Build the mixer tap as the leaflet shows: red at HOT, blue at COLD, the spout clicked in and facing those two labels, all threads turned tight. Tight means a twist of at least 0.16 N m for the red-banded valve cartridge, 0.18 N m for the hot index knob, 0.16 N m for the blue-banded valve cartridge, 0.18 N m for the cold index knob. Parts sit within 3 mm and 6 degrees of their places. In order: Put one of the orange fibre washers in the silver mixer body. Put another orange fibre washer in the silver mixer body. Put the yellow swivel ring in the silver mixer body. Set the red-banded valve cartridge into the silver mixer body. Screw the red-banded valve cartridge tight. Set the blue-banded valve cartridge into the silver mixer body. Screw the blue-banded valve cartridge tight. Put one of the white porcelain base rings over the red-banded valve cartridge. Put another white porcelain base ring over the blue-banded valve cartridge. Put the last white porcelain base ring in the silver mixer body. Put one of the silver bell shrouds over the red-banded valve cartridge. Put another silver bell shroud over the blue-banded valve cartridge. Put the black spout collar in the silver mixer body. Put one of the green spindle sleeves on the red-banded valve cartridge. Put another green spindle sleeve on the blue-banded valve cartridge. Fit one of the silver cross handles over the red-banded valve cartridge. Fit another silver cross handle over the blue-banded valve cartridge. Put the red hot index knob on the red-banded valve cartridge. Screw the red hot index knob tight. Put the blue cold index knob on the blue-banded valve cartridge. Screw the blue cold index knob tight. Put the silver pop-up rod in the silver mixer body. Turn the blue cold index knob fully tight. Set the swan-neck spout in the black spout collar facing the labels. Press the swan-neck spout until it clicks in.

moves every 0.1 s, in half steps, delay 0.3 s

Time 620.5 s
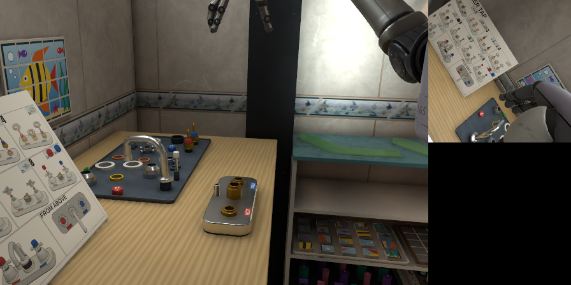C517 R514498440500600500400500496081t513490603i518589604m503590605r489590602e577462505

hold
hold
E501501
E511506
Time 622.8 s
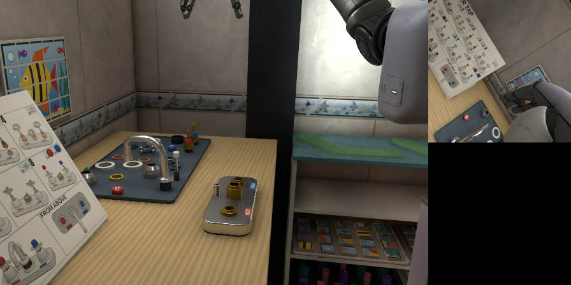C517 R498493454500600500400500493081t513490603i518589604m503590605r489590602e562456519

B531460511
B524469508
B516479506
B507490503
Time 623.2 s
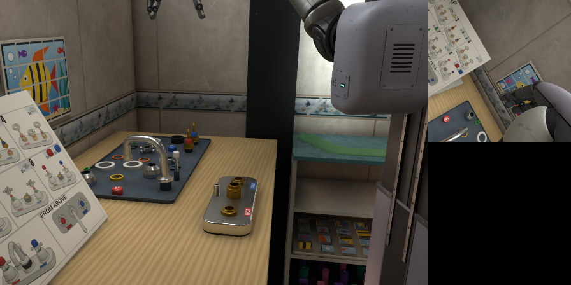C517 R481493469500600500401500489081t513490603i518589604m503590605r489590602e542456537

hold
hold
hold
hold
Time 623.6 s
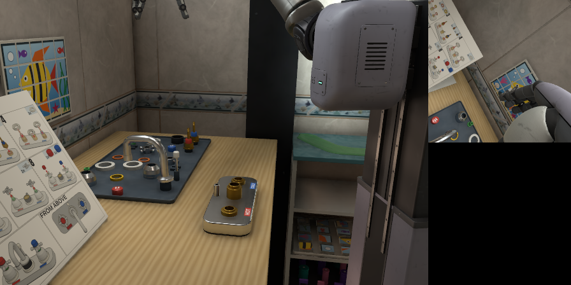C517 R474493474500600500401500488081t513490603i518589604m503590605r489590602e532456544

hold
hold
hold
hold
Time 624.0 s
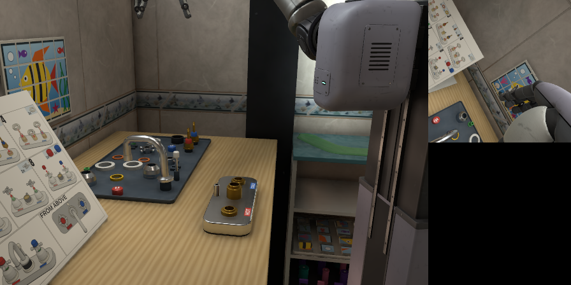C517 R475493474500600500401500488081t513490603i518589604m503590605r489590602e532456544

hold
Ri499500500m500490501r500495501
Ri497500500m500463490r500472498
Ri496500500m501451469r501448478
Ri496500500m502464462r502454460
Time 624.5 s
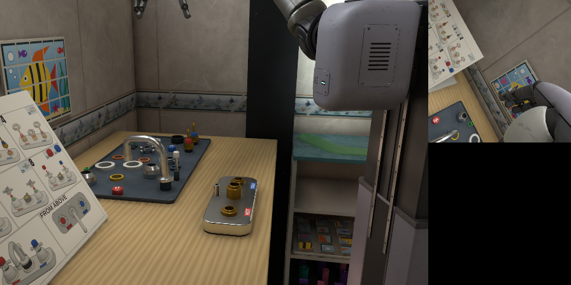C517 R475493474500600500401500488081t513490603i518589604m503590605r489590602e532456544

Rm501484471r501476459
Rm501496488r501494475
Rm500498494
Rm500500496r500500496
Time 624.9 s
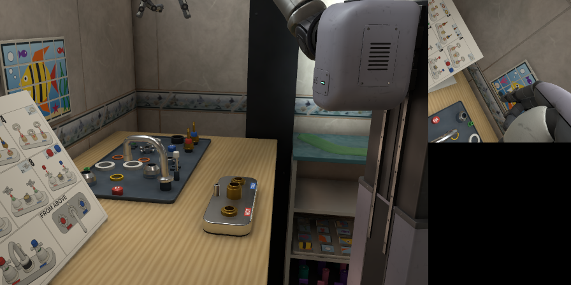C517 R475493474500600500401500488063t513490603i514589604m504541578r491539581e532456544

R496498509500502500500t500507501i500491499m500500497
R485494531500508500500t500510498i500484491
R473492562500514500500t500512494i500485488
R460492595500520500500t500512488i500489489
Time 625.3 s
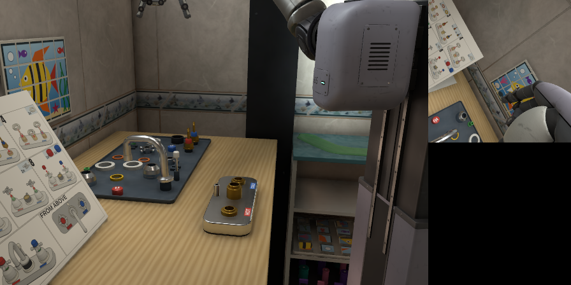C517 R475493474500600500401500488061t513489603i513589604m505537564r492533556e532456544

R450494617500524500500t500512489i501491495
R444496630500526500500t500512492i500496498
R444506630502528500500t500505497i501496500
R446524626502528500500t500502499i500498500
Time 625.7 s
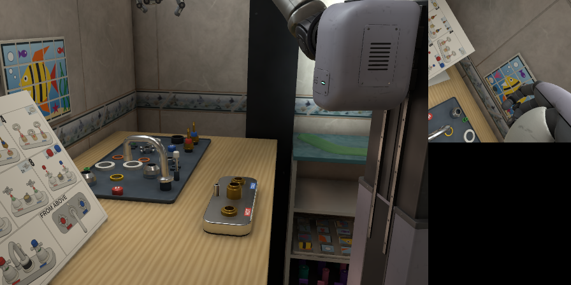C517 R471492481500600500400500494037t513504598i513570593m505537562r491534555e533459548

R450550617502528500500t500502499i500498499
R456578602502528500500t501508499i501493498m500500498r500500498
R463602586500528502500t500500499i500498500m501500500r501500500
R472620568500528502500t501504499i501495499m500500499r500500499
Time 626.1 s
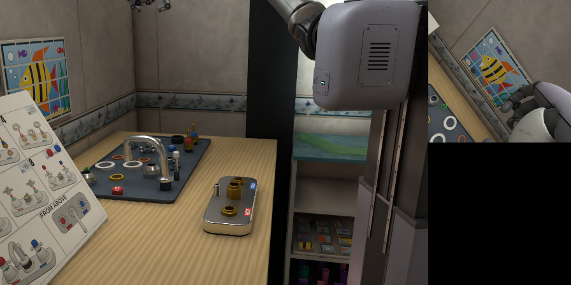C517 R462493502500600500400500508024t513513591i514564592m505537562r491534555e536465555

R479632553500528502500t500498501i499504501m500500501r500500501
R483638542502528500500
R487640531502528500500
R489642526502528500500t500499500i500501500
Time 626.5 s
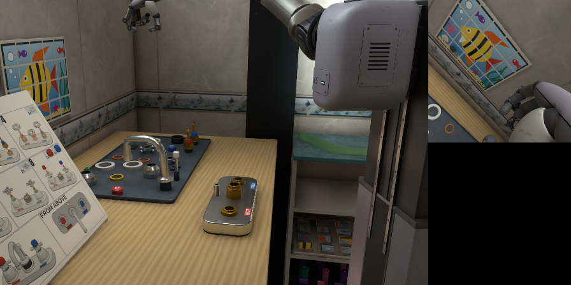C517 R456507517500600500403500523018t513517590i514559591m506537562r492534555e536472561

R491644520500528500500
R495646515500528500500
R496646513500528500500e457534486
R498646511500528502500
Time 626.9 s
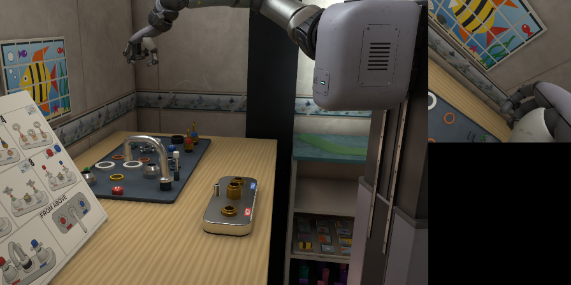C517 R453529524500600500408500538021t513516591i513563591m505537562r492534555e534478562

R498644509500528502500
R499646504500528502500
R500640502500526500500
R500628500500524500500
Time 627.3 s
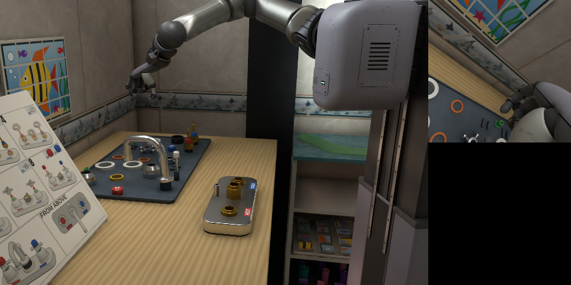C517 R452552526501600500415500552021t514516591i514563591m505537562r492534555e527483560

R500606500500518500500
R502582500500512502500
R502556500
R502532498
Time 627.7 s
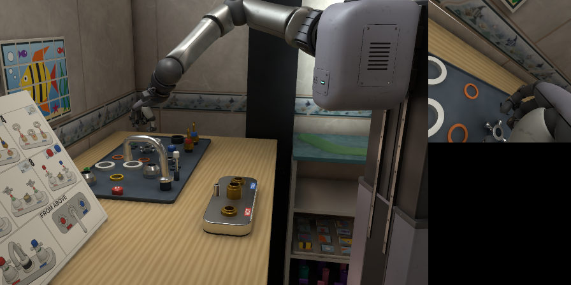C517 R451574527500600500423500564021t514516591i514563591m505537562r492534555e518489554

R502514498500502500500
hold
hold
hold
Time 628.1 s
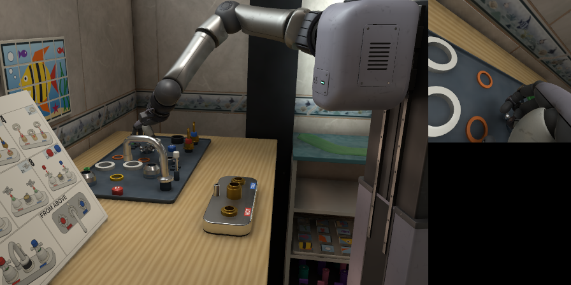C517 R451586527500600500426500568021t514516591i514563591m505537562r492534555e513494550

hold
hold
R502496498
hold
R504496497
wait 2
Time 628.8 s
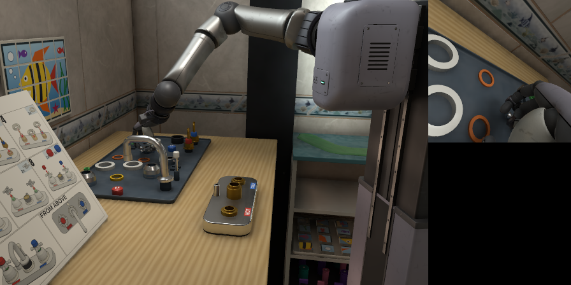C517 R451586527500600500427500568021t514516591i514563591m505537562r492534555e513494549

hold
R500514500
R498528500e496522499
R498538500e491528494
R498536500e490524492
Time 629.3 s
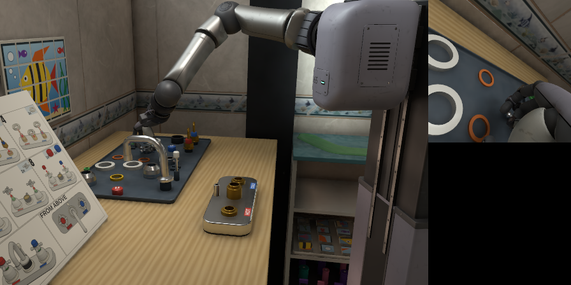C517 R452586527500600500427500568021t514516591i514563591m505537562r492534555e513494550

R500528500
R502520498
R502514498
Rt500504500i500496500
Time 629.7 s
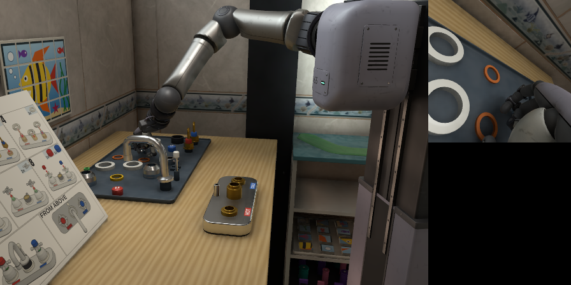C517 R451591527500600500427500568021t514516591i514563591m505537562r492534555e511497549

R502504500t501505500i501495500
Ri501495500
Rt500501500
R502500498t500500499i500498499
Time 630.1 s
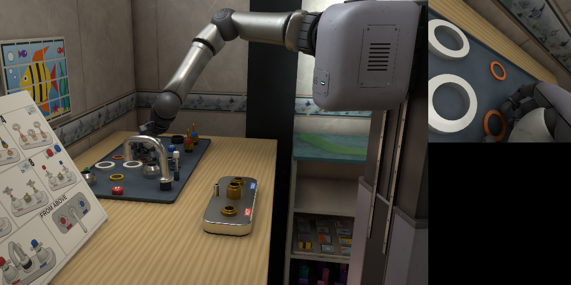C517 R451594527500600500427500568020t514517591i514562591m505537562r492534555e510499547

Rt500503498i501495498m500500498r500500498
Rt500506498i501494498m500500497
Rr500500497
Rt500507498i500493498m500500497
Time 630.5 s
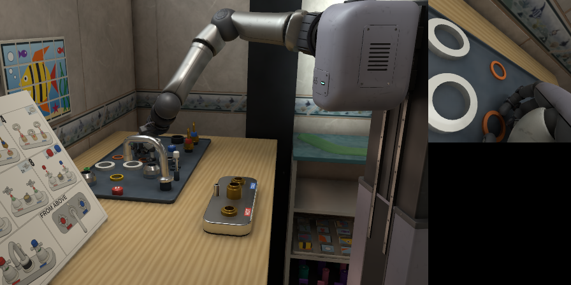C517 R451594528500600500427500568017t514518591i514559592m505537562r492534555e510499547

Rr500500498
Ri501493498m500500497r500500498
R502486498500496500500
R502460498500492500500m500500497r500500498
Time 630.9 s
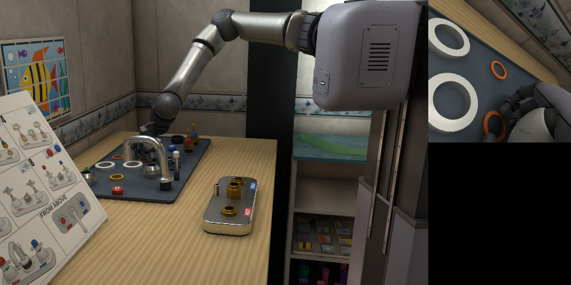C517 R451594527500600500427500568017t514519591i514559591m505537558r492534552e510499547

R503428493500482500500
R504400487500470500500m500500498r500501498
R509384474500460500500
R513380461500452500500e555450543
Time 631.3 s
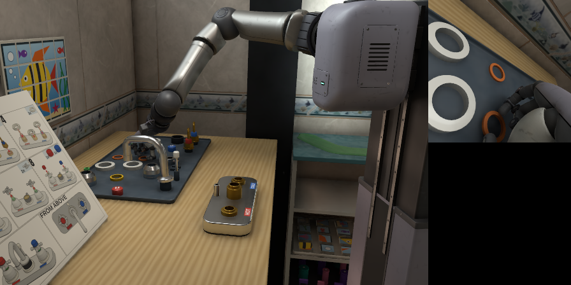C517 R451592527500600500425500566017t514519591i514559592m505537555r492534550e511498548

R518386444500450500500m500501499r500501499e552456537
R522394429500448500500
R527408414500448500500
R531420403500448500500
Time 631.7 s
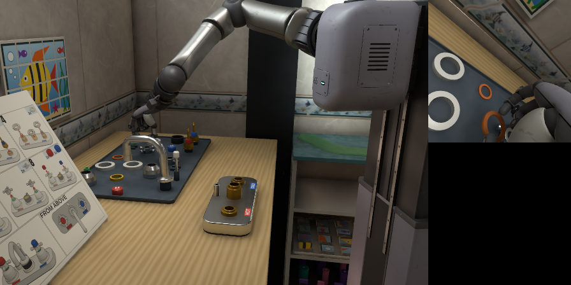C517 R452574523500600500413500549017t514519591i514559592m505537554r492535548e518489554

R536436394500448500500
R540446387500448500500
R544458382500448500500
R549468381500448500500e483476473
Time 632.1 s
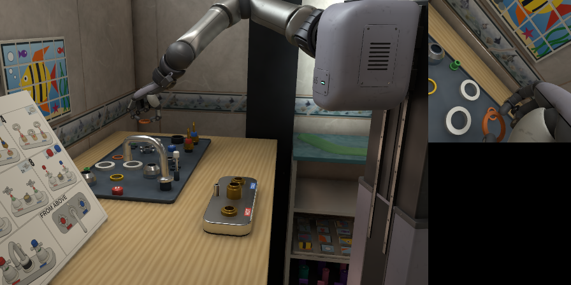C517 R456560510500600500403500523017t514519591i514559592m505538553r492536548e523483557

R554476382500448500500e480480469
R560484383500448498500e477482465
R564490385500448498500
R569496386500448500500
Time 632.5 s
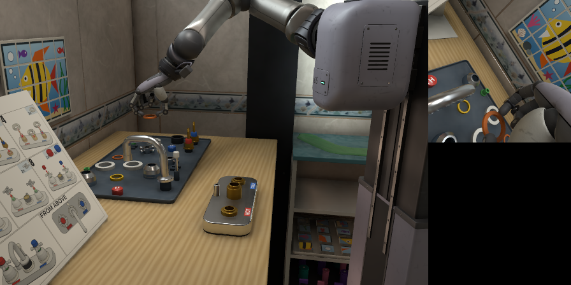C517 R463553492500600500400500494017t514519591i514559592m505538553r492536548e522478553

R573500389500448500500
R578504392498448500500
R581508398498448498500e469494451
R586512401500448498500e466500449
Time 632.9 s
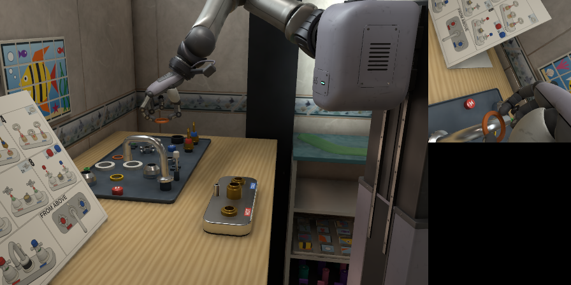C517 R473552474500600501406500467017t514519591i514559592m505538553r492536548e518475547

R588516405500448500500e465502443
R591522406500448500500e464506437
R591530410500448500500e461512434
R592538414500448500500
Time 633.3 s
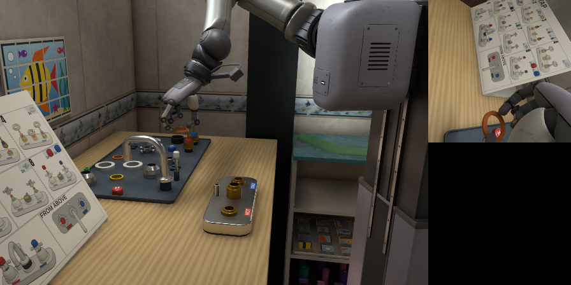C517 R485553458500600500419500442017t514519591i514559592m505538553r492536548e513473539

R589552421500448498500
R580568428498448498500
R566580441498450498500
R549584458498454500500
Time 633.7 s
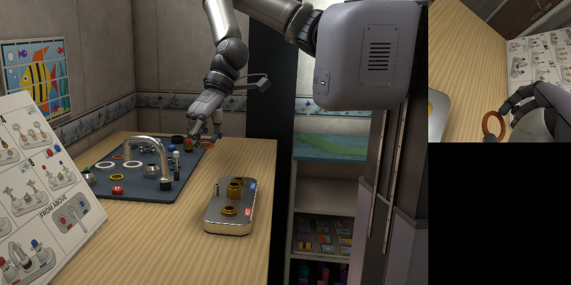C517 R500558445500600501439500421017t514519591i514559592m505538553r492536548e507474528

R532580476500464500500e474566468
R518570487500476500500
R507552495
R504530497
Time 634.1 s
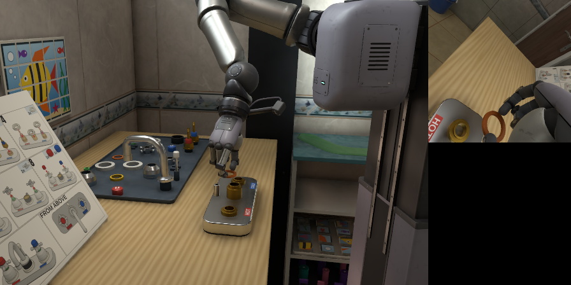C517 R510570436500600500462500408017t514519591i514559592m505538553r492536548e501482517

R502512500500498500500
hold
hold
hold
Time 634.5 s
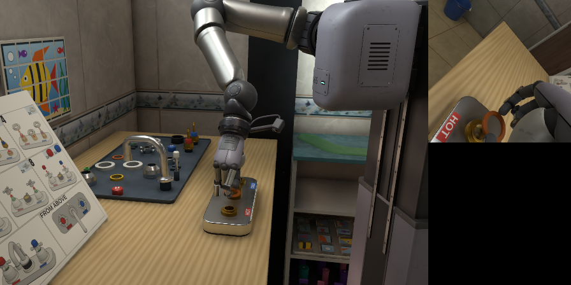C517 R511578435500600500469500405017t514519591i514559592m505538553r492536548e498490515

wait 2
R497514494508500499500
R492528489515500495500
R492536489517500495500
R496532491
R499524496
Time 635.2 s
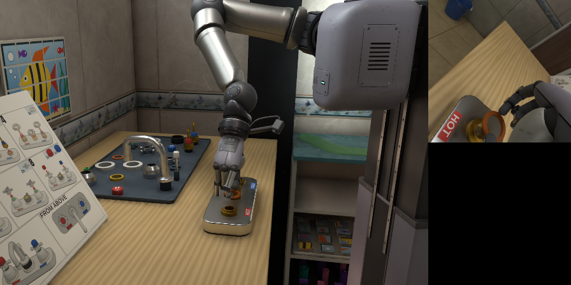C517 R511580435501600502469502405017t514519591i514559592m505538553r492536548e498491514

R502518500
R500512502
R502508500
R502506502
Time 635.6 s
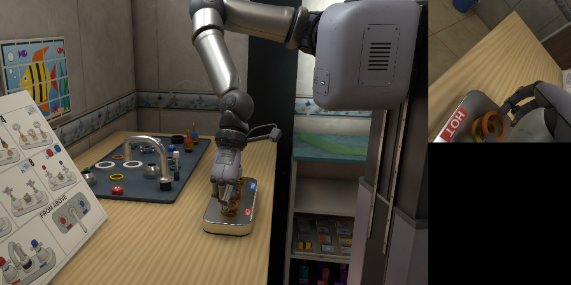C517 R510585434503600508469509405017t514519591i514559592m505538553r492536548e498490507

hold
R503502506
R503500508
R503502506496500501500
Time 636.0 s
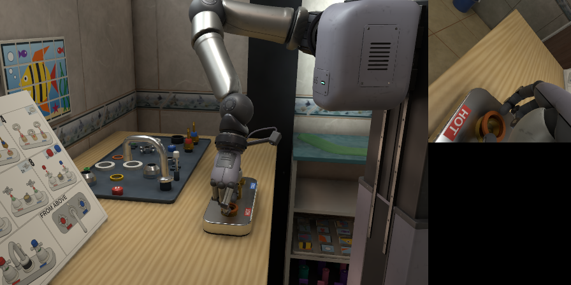C517 R510586434503600508469509405017t514519591i514559592m505538553r492536548e498492507

R503502504491500504500
R502502500485500505500
R502502500481500506500
R502502498485500505500
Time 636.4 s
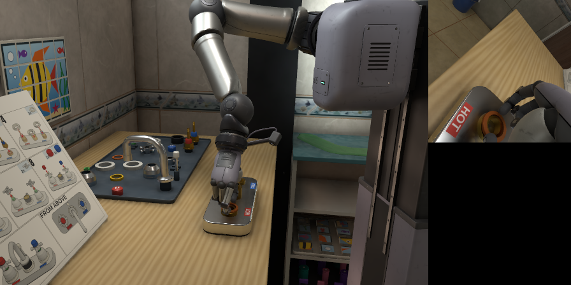C517 R510586435502600507469508405017t513519591i514559592m505538553r492536548e497492508

hold
Rt502506499i501492497r500501499
hold
hold
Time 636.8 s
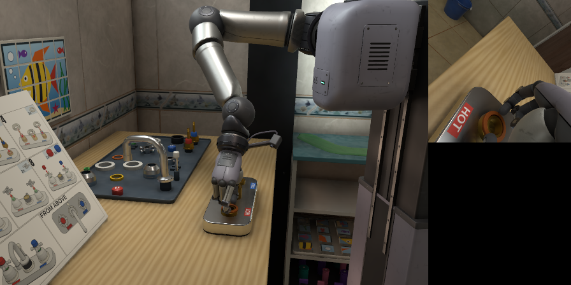C517 R510587435500600498469498405017t513519591i514559592m505538553r492536548e497498514

hold
Rt500504499i500496499
Rt499500500i500500501
Rt500498500i500502500
R502496500t500497500i500503500
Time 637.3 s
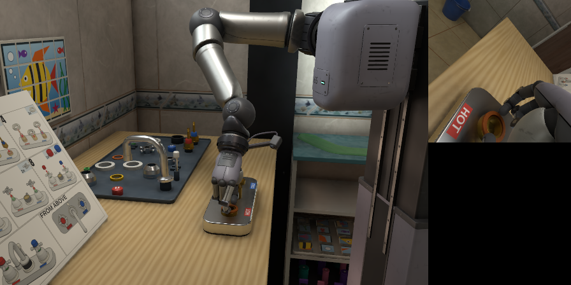C517 R510587434499600498469498405018t514518591i514559592m505538553r492537547e497499515

R500474502t500497500i500504500e503482508
R498448513500502500500i500503500m500499504r500499504e508456521
R490434545500506500500i500501499m500499506e518438556
R480436581502510500500t500500499m500499506r500499504e532432586
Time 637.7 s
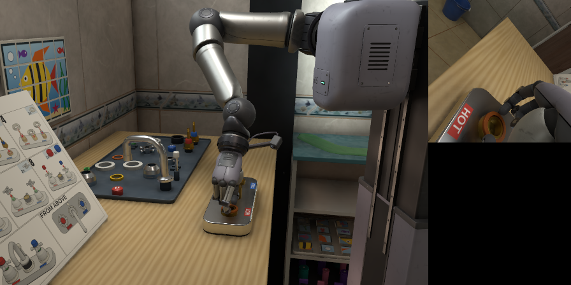C517 R510587434499600498469498405020t514517591i514560592m505538553r492537547e497500515

R470450613502512500500m500500505r500499504
R465462628500512500500r500499504
R462474635500512500500m500500502r500499503
R460480635500514500500r500499502
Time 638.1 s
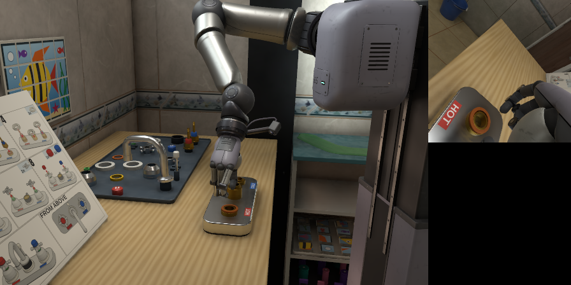C517 R509579440499600498467498406022t514515591i514563591m505537559r492536551e499492522

R455486634502514500500m500500501
R449488631502514500500
R440492629502514498500
R434494626502514500500
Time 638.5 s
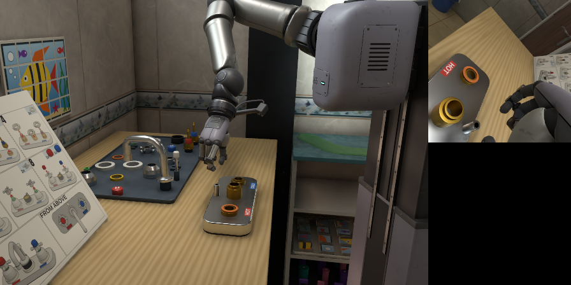C517 R502574461499600498461498408022t514515590i514563591m505536562r492534555e510483541

R425496623502514500500
R420496620502514500500
R411498616502512500500
R404498609502512500500e491474473
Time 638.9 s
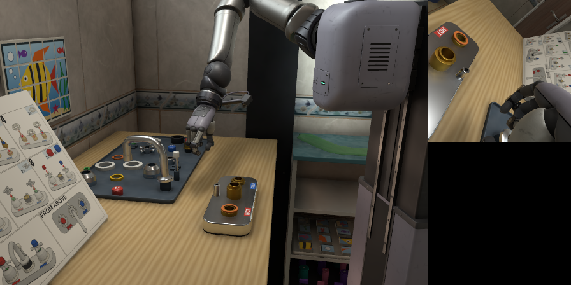C517 R494572481499600498454498411022t514515590i514563591m505537562r492534555e522475551

R397500602502512500500
R391502595502514500500
R386504588502514500500
R383506582502514500500
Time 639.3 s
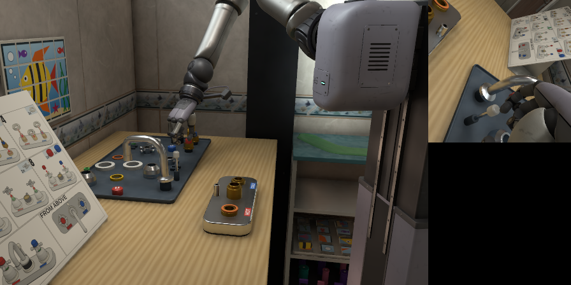C517 R480572500500600498448498415022t514515590i514563591m505537562r492534555e525470551

R380508577502514502500
R377512573502514502500
R374518570502514502500
R376526565502514500500
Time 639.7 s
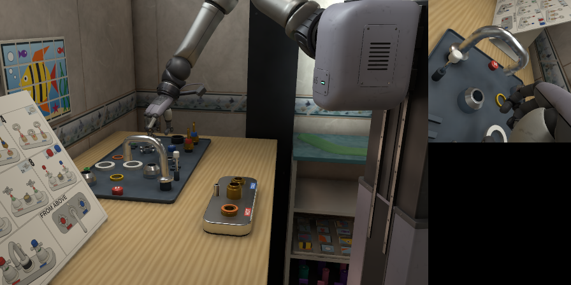C517 R463573515500600499441499419022t514515590i514563591m505537562r492534555e519471545

R390534555500512502500
R410544543500510502500
R442548527500508502500
R470546516
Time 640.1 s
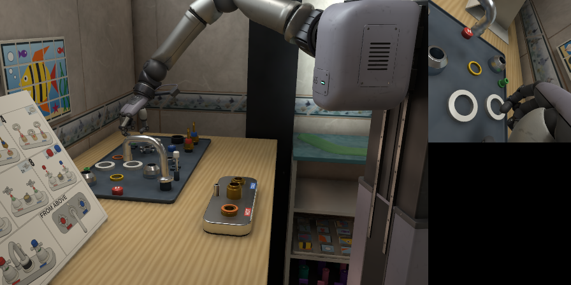C517 R443576527501600500436500423022t514515590i514563591m505537562r492534555e509481539

R489532506
hold
hold
hold
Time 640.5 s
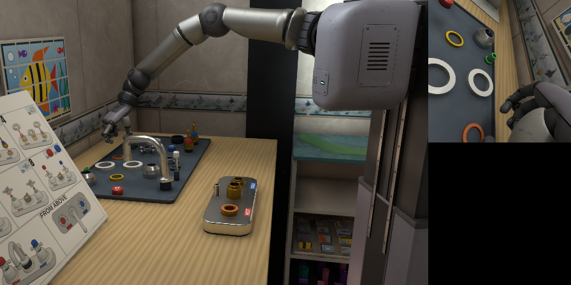C517 R431583532501600500432500427022t514515590i514563591m505537562r492534555e503497535

hold
R502516500
R502532502
R502542502
